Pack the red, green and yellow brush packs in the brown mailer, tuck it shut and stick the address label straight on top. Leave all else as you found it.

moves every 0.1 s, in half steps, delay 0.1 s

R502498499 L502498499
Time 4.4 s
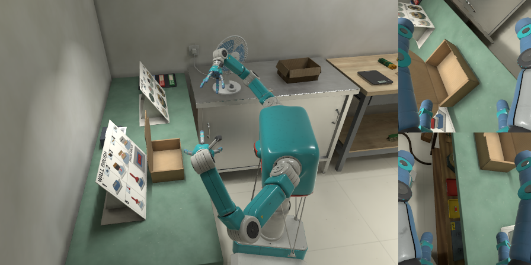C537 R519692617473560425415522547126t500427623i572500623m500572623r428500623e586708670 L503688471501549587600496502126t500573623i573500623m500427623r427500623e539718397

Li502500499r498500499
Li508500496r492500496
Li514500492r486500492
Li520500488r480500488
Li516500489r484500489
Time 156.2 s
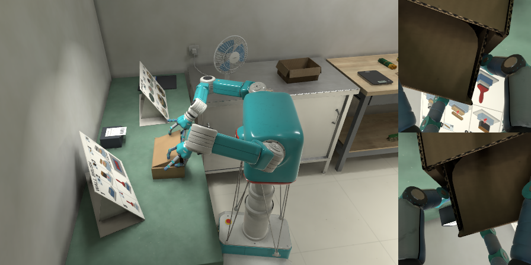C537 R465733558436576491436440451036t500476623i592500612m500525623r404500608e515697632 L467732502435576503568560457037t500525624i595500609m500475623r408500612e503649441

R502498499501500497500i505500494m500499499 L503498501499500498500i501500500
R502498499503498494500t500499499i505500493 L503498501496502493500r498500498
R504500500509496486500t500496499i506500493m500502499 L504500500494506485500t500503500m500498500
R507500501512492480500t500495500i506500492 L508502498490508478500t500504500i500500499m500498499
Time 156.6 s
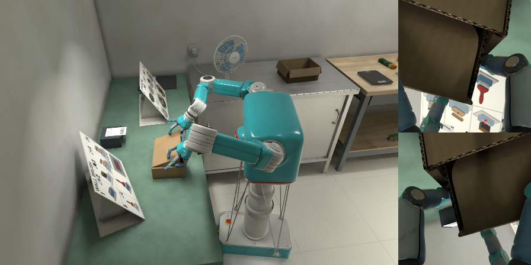C537 R465733558438578492435444449038t500475623i595500609m500526623r404500608e514695632 L468732502438578502570556455038t500525623i597500608m500474624r409500613e503648441

R507502505512486475500t500497500i507500491 L509502495490514473500
R509504509512478475500t500498501i504500495m500502500 L509502495493522474500t500501500
R510508510510474481500t500498501i501500499e505486509 L511508492494528481500t500503500i502500498m500499499
R512512509505472488500 L513512491496528488500t500502500
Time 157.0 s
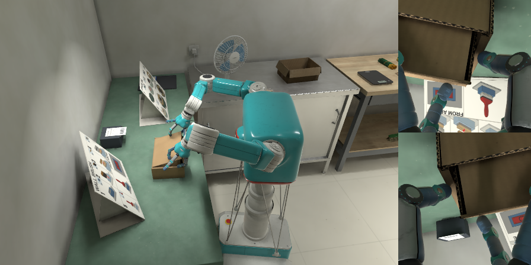C537 R467734559454588492434460436047t500471623i598500606m500531623r404500608e514692632 L470734501454588504572540443045t500528623i594500610m500470623r410500614e505648437

R511516508502476495500t500499500i500500501 L511516492498524496500
R508520507500482500500 L511520494500518500500
R506522503500488500500i499500500m500497499 L507522496500512500500m500502500
R505522502502494499500 L505522497499506498500m500503500
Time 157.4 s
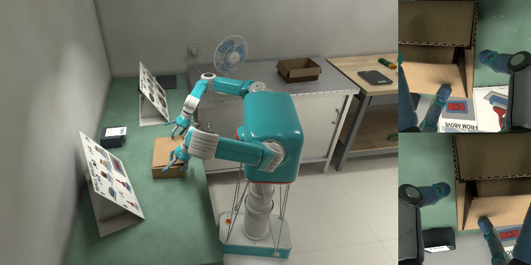C537 R469739560459590486444463426050t500470623i597500608m500533623r404500608e516694635 L472738500458590511563538432049t500530623i595500610m500467623r410500614e504651433

R503516501m500496499 L504516498e496506509
Ri500500501 L502508499m500504500
Ri501500500
Rm500496500 Lm500505500
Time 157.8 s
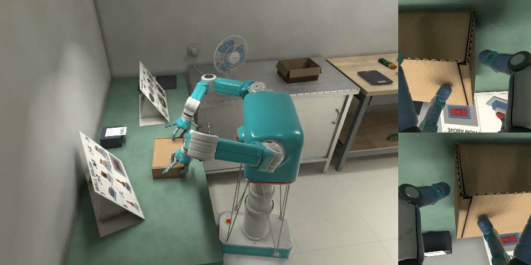C537 R469741560459590485445463425049t500470623i597500608m500532623r404500608e516696635 L472740499458590511561538431049t500530623i595500610m500468623r410500614e504651434

Rm500495500 L502504499497500499500
R501502502
Rt500501500m500497500 Lt500499500i501500499m500504500r494500494
R501496502t500510500m500491500 L502496499t500491500m500510500
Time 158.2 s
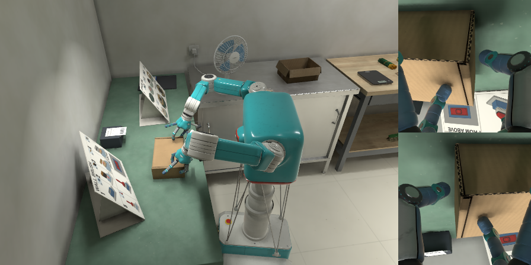C537 R469741560459590485445463425049t500470623i597500608m500532623r404500608e517696636 L472740499457590511561538430049t500530623i595500610m500468623r410500614e504651434

R504484503t500512500m500488500 L504484498t500489500m500512500
R505462504t500506500m500487500 L504464495t500492500m500513500
R508442507t500504500m500494500 L508442493t500495500i502500498m500506500
R508444507m500499499 L511442494t500499500
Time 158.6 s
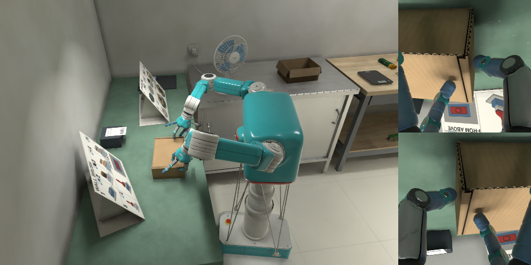C537 R470736561459590486445463425029t500479623i597500608m500522623r404500608e517692636 L473736499458590510561537430029t500521623i594500610m500478623r408500612e507648432

R506458503t500507498i499500501m500493497r502500501 L507458496t500495498i501500499m500507497r497500497
R504474503t500502499m500498499r501500500 L504476498t500499499i502500498m500502499r496500496
Rt500505497m500492497r501500501 Lt500495498i502500498m500508497r497500497
Rt500508496i496500503m500488495r502500502 Lt500493497i499500501m500511495r499500499
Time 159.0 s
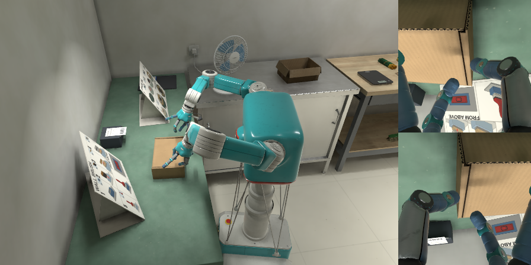C537 R471729562459590486445463425021t500484622i596500609m500518622r405500609e517689637 L474728498458590510561536430022t500517622i593500611m500482622r408500612e509645430

Rt500498501i500500499m500501501r499500500 Lt500491496i496500503m500514493r502500502
Ri501500499m500505503r499500499 Lt500504502i503500497m500495502r495500496
R492498502498502501500t500493503 L499496498502498499500r493500494
R478496505496504505500 L495494496501494497500r495500495
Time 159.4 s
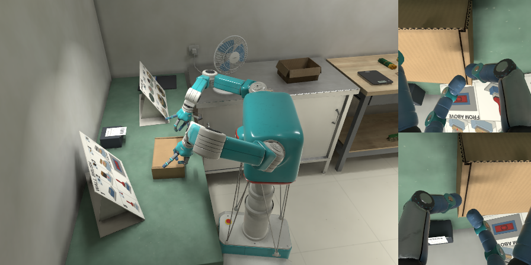C537 R471729562459590486445463425020t500483622i595500609m500516622r404500609e517689637 L474728498458590510562536430011t500513621i592500612m500489619r408500612e510645430

R454496511489510508500r497500498 L490492494501486493500
R430494517484518513500r497500497 L485490492503480489500m500498501r499500499
R415494523481522515500 L481488490504476486500
R408494523477524517500r499500499e501518502 L476486486503472485500e499498507
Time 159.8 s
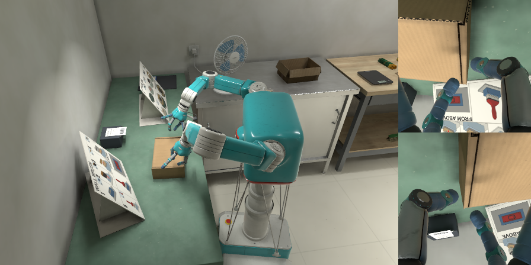C537 R458728565452586482441453434024t500481623i596500608m500519623r405500609e518692638 L471727496463593507571533438024t500519623i596500609m500482623r404500608e509646430

R403494523476524520500e498518496 L476486486502470483500
R402494526476524520500 L477484487502470483500
R402494526478526519500 L476486486502470483500
R401494524478526519500 L476488486503468485500
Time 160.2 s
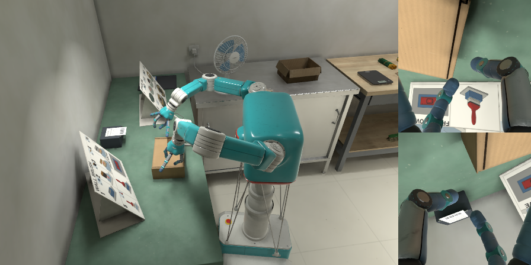C537 R437728570437575479438436455024t500481623i596500609m500519623r404500608e516697635 L466724493474597502587524457024t500519623i596500609m500481623r403500608e508646431

R401494524476524520500 L476486486503468485500
R401494524476524520500 L476486486503470485500
R405492522478524519500 L476486486503470485500
R411492521479524516500 L476488486504470482500
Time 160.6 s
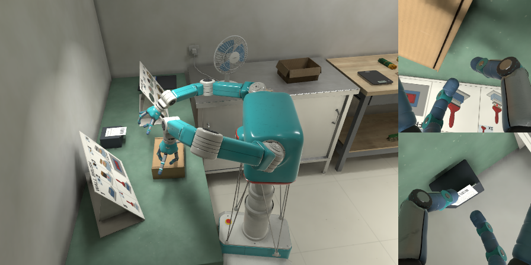C537 R415727576424562481441422478024t500481623i596500609m500519623r404500608e513702627 L461722490486599499597514479024t500519623i596500609m500481623r403500608e506648433

R429494516483520514500 L478488485503472485500
R453494510488512511500 L479488486502474487500
R475494504495506507500 L485488490503480489500
L492492493502486492500
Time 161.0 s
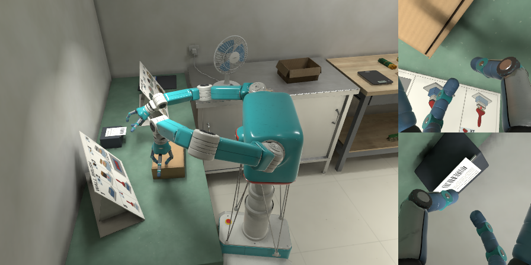C537 R401727579417554484447416494024t500481623i596500609m500519623r404500608e510703619 L456720487497600500600503500024t500519623i596500609m500481623r403500608e504651434

L495494496500492496500
hold
hold
hold
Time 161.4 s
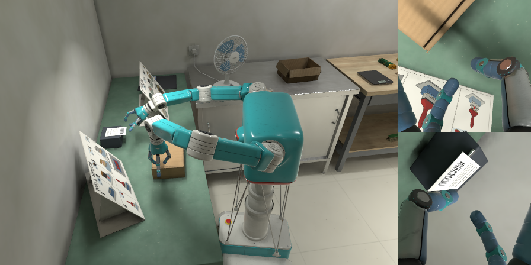C537 R400727579417553484447415494024t500481623i596500609m500519623r404500608e510703619 L455720487500600500600500505024t500519623i596500609m500481623r403500608e504651435

R500512500498500501500e503506501
R498530501498500505500e503516501
R496552500499500507500
R491560500499500510500
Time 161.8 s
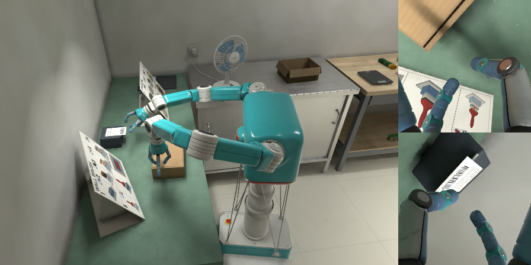C537 R400731580415551484449414495024t500481623i596500609m500519623r404500608e510707619 L455720487500600500600500505024t500519623i596500609m500481623r403500608e504651435

R484548500
R477526499500500504500
R473510496
R477504494
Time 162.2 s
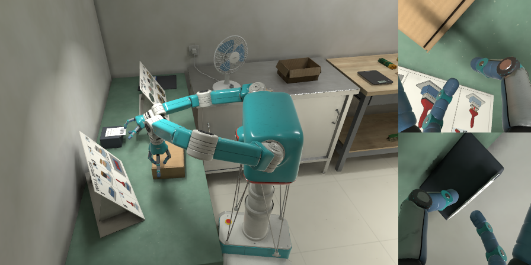C537 R395741579413547484453412495024t500481623i596500609m500519623r404500608e509710612 L455720486500600500600500504024t500519623i596500609m500481623r403500608e504651435

R485496497
hold
hold
Rt500504500m500496500
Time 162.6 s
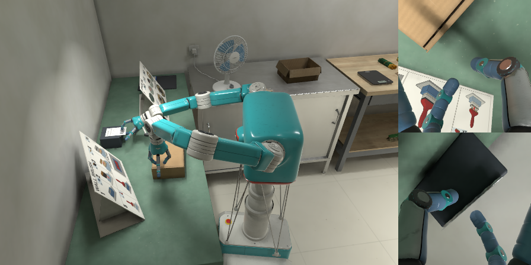C537 R392741579413547484453412495024t500481623i596500609m500519623r404500608e508709608 L455720486500600500600500504024t500519623i596500609m500481623r403500608e504651435

Rt500505500m500495500
Rt500505500
Rt500505500m500495500
Rt500505500m500495500
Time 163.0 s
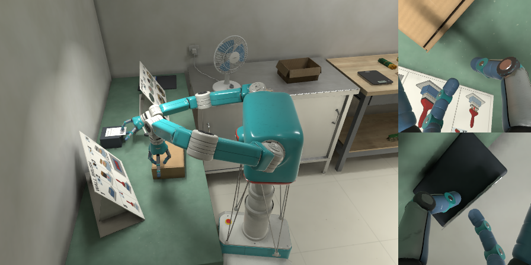C537 R392741579413547484453412495015t500486623i596500609m500514623r404500608e508709608 L455720486500600500600500504024t500519623i596500609m500481623r403500608e504651435

Rt500505500m500495500
Rt500505500m500495500
Rt500505500m500494500
Rt500505500m500494500
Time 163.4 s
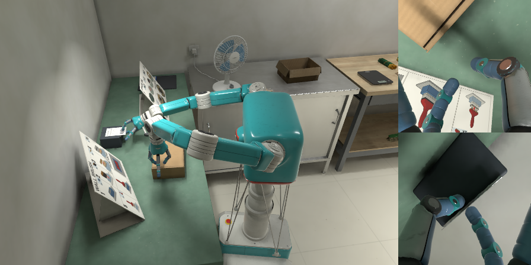C537 R392741579413547484453412495005t500492623i596500609m500510624r404500608e508709608 L455720486500600500600500504024t500519623i596500609m500481623r403500608e504651435

Rt500503500m500498499
Rt500503497i499500501m500492495r501500501
Rt500505496i496500503m500489493r504500504
Rt500508495i495500504m500486492r505500504
